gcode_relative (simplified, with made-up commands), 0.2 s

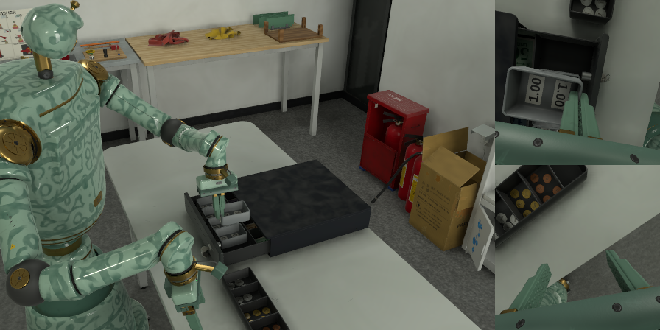R 539 -382 887, 21 3 -98, 16 -99 0, 80. L 522 -3 884, 7 -18 -98, -89 -45 1, 2. Base. Camera 734 -1100 1713, -10 85 -51, 99 12 0

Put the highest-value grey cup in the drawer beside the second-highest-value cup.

T2 G91 G1 X16.0 Y-33.4 Z-10.8 A0.0 B0.0 C2.7 S0.0
